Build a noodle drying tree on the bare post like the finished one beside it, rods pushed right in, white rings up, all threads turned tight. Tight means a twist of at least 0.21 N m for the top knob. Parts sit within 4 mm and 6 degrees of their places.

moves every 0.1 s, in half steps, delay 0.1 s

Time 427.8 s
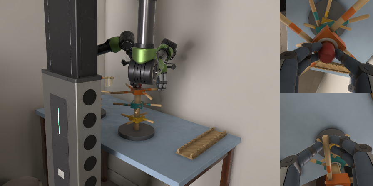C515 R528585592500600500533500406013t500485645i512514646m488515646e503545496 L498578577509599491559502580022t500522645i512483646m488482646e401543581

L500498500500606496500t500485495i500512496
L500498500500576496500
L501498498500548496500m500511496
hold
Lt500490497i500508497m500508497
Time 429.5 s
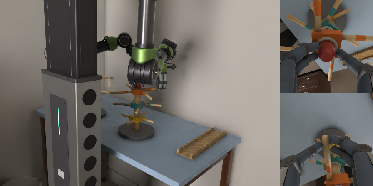C515 R528585592500600500533500406013t500485645i512514646m488515646e503545496 L498577577504599487596500528035t500528645i512477647m488476647e395541575

Lt500499500
L498500499500498500500
L499500497500486500500
L497500496500468500500
L497500496500436500500
L497500496500406500500
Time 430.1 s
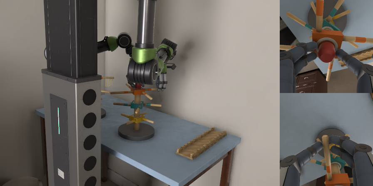C515 R528585592500600500533500406013t500485645i512514646m488515646e503545496 L498577577505599487593500536036t500527645i512474647m488474647e395541576

L497500496502382501500
L499498497503372499500t500496500i500505500m500505500
L502496496503378499500t500499500
L502496496501394498500i500505500m500505500
L502498496500424500500t500502500i500506500m500505500
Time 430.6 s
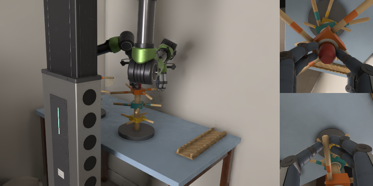C515 R528585592500600500533500406013t500485645i512514646m488515646e503545496 L498578577513599494538500592031t500525645i512477647m488477647e402543582

L499498497500456500500i500505500m500505500
L498500499502492501500i500506500m500505500
L498500499500522500500i500506500m500502500
L497500501499562502500t500497499i500502499m500502499
L497500501499594502500t500492498i500505498m500505498
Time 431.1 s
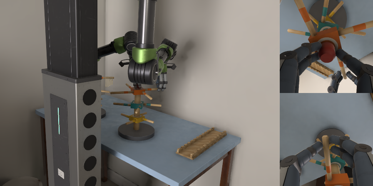C515 R528585592500600500533500406013t500485645i512514646m488515646e503545496 L498577577514599499510500600028t500527646i512483647m488482647e408544581

L498500504500620500500t500487496i500509495m500509496
L499498502501628498500t500486496i500512495m500511496
L501496503500622496500
L502496501500606496500t500490497i500508497m500508497
L502496501500576496500t500497499i500502499m500502499
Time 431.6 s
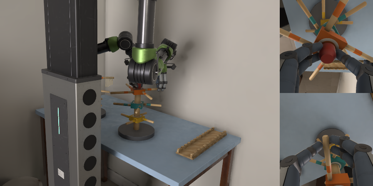C515 R528585592500600500533500406013t500485645i512514646m488515646e503545496 L498578577506599489579502561022t500523644i512485646m488484646e397541579

L503496499500546496500t500501500i500499500m500499500
L501496498499510497500t500502500i500498500m500498500
L499496497501478498500t500504500i500497500m500497500
L496498498500438500500t500504500i500497500m500497500
L497500496500406500500
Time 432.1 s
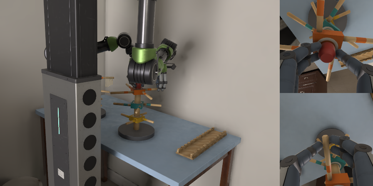C515 R528585592500600500533500406013t500485645i512514646m488515646e503545496 L498577577505599487593500536027t500526645i512482646m488481646e395541576

L499500497500382500500t500499500i500495500m500495500
L499498497501372498500t500497501i500503500m500504500
L502496496503378499500m500504500
L502498496503394499500t500497500i500504500
L502498496502424501500t500496500i500504500m500499500
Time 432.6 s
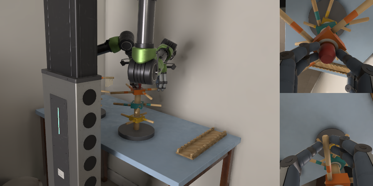C515 R528585592500600500533500406013t500485645i512514646m488515646e503545496 L498578577513599494538501593028t500526645i512481646m488480647e402543581

L499498497500456500500t500495500i500499500m500499500
L498500499500492500500t500498499i500502499m500503499
L498500499500524500500t500493498i500506498m500508498
L498500499499562502500t500487495i500511496m500512496
L497500501499594502500t500486495i500512496m500511496
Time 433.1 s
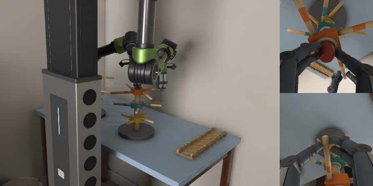C515 R528585592500600500533500406013t500485645i512514646m488515646e503545496 L498577577514599498510500600025t500524645i512482646m488482646e408544581

L497498501500618500500t500488496i500510497m500509497
L497498501501628498500t500487496i500511497m500510497
L498498499499622497500
L498498499500606496500t500490497i500508497m500508498
L500498500500576496500t500496499i500503499m500502499
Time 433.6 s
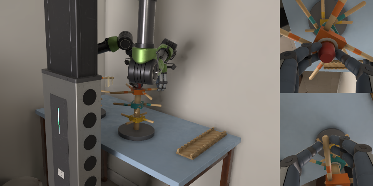C515 R528585592500600500533500406013t500485645i512514646m488515646e503545496 L498578577507599489579502561023t500523645i512483646m488483646e397541579

L498498499500544496500t500501500i500499500m500499500
L498498499501508498500t500502500i500498500m500497500
L498498499500478500500t500503500i500497500m500497500
L497498496500440500500t500503500i500496500m500497500
L497500496500406500500i500497500
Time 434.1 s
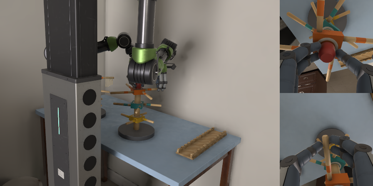C515 R528585592500600500533500406013t500485645i512514646m488515646e503545496 L498577577505599487593500536028t500526645i512481646m488481646e395541576

L497500496500382500500t500501500i500495500m500496500
L499498497501372498500t500497500i500504500m500504500
L502496496501378498500t500496500i500504500
L502498496503394499500
L502498496502424501500t500496500i500505500m500502500
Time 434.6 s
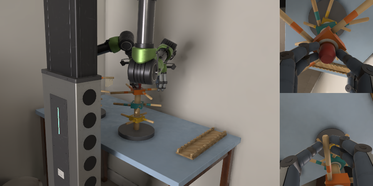C515 R528585592500600500533500406013t500485645i512514646m488515646e503545496 L498578577513599494538501593029t500526645i512480646m488480647e402543581

L499498497502456501500t500496500i500504500m500500499
L498498499500492500500t500501500i500504500
L498500499500524500500t500496499i500503499m500506498
L498500499499562502500t500491497i500506497m500510497
L499500502499594502500m500508498
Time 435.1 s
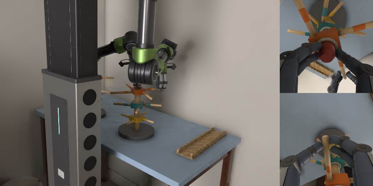C515 R528585592500600500533500406013t500485645i512514646m488515646e503545496 L498577577514599499510500599026t500524645i512483647m488481646e408544581

L499498502500618500500t500490497i500506498m500508498
L499498502499628497500t500489497i500507498m500509498
L500498500500620496500t500488496i500508497m500510497
L500498500500604496500t500490497i500506498m500508498
L501498498500574496500t500497499i500502499m500502499
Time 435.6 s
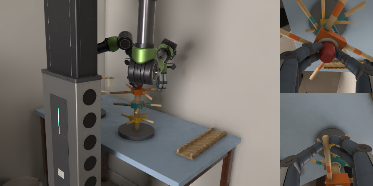C515 R528585592500600500533500406013t500485645i512514646m488515646e503545496 L498578577507599488579502561022t500523645i512484646m488483646e396541579

L501498498502544496500t500501500i500499500m500499500
L501498498501510498500t500502500i500497500m500497500
L499498497500478500500t500503500i500497500m500497500
L497498496500440500500t500504500i500496500m500496500
L496500496500406500500t500503500
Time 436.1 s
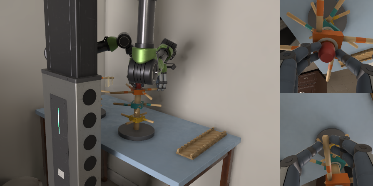C515 R528585592500600500533500406013t500485645i512514646m488515646e503545496 L498577577505599487593500536028t500525645i512482646m488480646e395541576

L497500496500382500500t500501500i500495500m500496500
L499498497501372498500t500497500i500503500m500504500
L501496498501378498500
L502498496503394499500t500496500i500504500
L501498498502424501500t500496500i500504500m500505500
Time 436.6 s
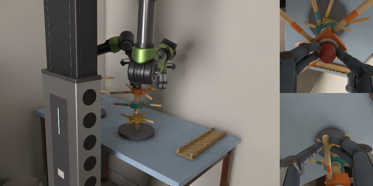C515 R528585592500600500533500406013t500485645i512514646m488515646e503545496 L498578577513599494538501592029t500526645i512480646m488479647e402543581

L501498498502454501500i500504501m500501500
L498498499500478500500i500501500m500502499
Lt500493498i500506498m500507498
Lt500487496i500511496m500511496
Lt500486495i500511496m500512496
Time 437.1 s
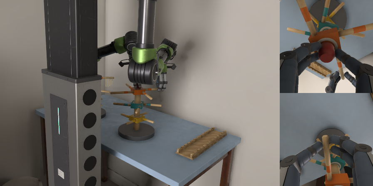C515 R528585592500600500533500406013t500485645i512514646m488515646e503545496 L498577577514599500502500600025t500524645i512482647m488481647e409544581

Lt500490497i500509497m500509497
L499498497500502500500t500491497
L499498497500514500500
L498498499500530500500
L500500500500564500500
L499500502500594500500
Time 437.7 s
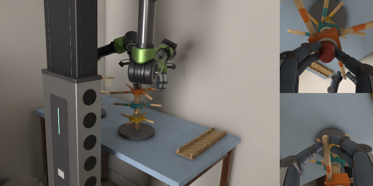C515 R528585592500600500533500406013t500485645i512514646m488515646e503545496 L498577577514599498510500600023t500523645i512482647m488482647e408544581

L500498500500616500500
L500498500501626498500
L500498500501618498500t500489496i500510496m500509497
L500498500500604496500t500491497i500508497m500507498
L500498500500574496500t500497499i500503499m500502499
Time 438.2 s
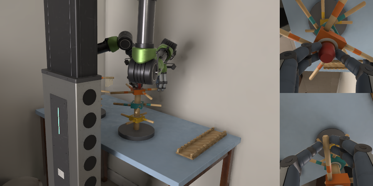C515 R528585592500600500533500406013t500485645i512514646m488515646e503545496 L498578577507599489579501561023t500523645i512483646m488483646e397541579

L501498498499544497500t500501500i500499500m500499500
L499498497501508498500t500502500i500498500m500498500
L499498497500478500500t500503500i500497500m500497500
L496500498500440500500t500504500i500496500m500496500
L496500498500406500500i500497500
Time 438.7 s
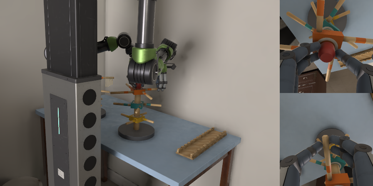C515 R528585592500600500533500406013t500485645i512514646m488515646e503545496 L498577577505599487593500537028t500525645i512480646m488480647e395541576

L497500496500382500500t500501500i500495500m500495500
L499498497501374498500t500497501i500504500m500505500
L502496496501380498500m500505500
L502498496502394501500t500496500i500505500
L502498496502424501500t500495500i500505500m500505500
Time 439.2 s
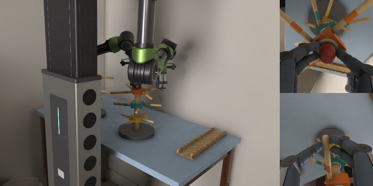C515 R528585592500600500533500406013t500485645i512514646m488515646e503545496 L498578577513599494538501592029t500526646i512480647m488480647e402543581

L499498497502456501500t500495500i500505500m500501500
L498498499500492500500t500501500i500505500
L498500499500522500500t500495498i500503499m500506498
L497500501499562502500t500489496i500507497m500511496
L499500502500594500500
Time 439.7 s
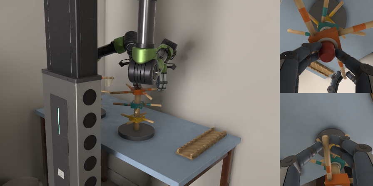C515 R528585592500600500533500406013t500485645i512514646m488515646e503545496 L498577577514599498510500600025t500524646i512483647m488481647e408544581

L499498502500618500500i500507497m500509497
L500498500501626498500t500489496i500508497m500510497
L500498500501620498500t500487496i500509497m500511497
L500498500500604496500t500490496i500507497m500509497
L500498500500574496500t500496499i500502499m500503499
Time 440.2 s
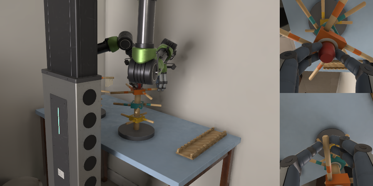C515 R528585592500600500533500406013t500485645i512514646m488515646e503545496 L498578577507599489579501561022t500523645i512484646m488483647e397541579

L501496498500544496500t500501500i500499500m500499500
L499496497499510497500t500502500i500498500m500497500
L499498497500478500500t500503500i500497500m500497500
L496500498500440500500t500504500i500496500m500496500
L497500496500408500500t500505500i500493500m500494500
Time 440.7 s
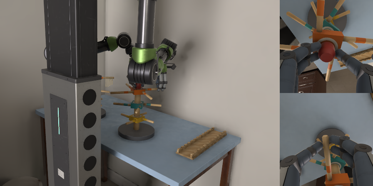C515 R528585592500600500533500406013t500485645i512514646m488515646e503545496 L498577577505599487593500537028t500525645i512482646m488480647e395541576

L497500496500384500500t500503500
L499498497500374500500t500496500i500504500m500506499
L502498496503378499500t500496500i500504500m500506499
L502498496503394499500t500496500m500506500
L502498496502424501500t500496500i500505500m500505500
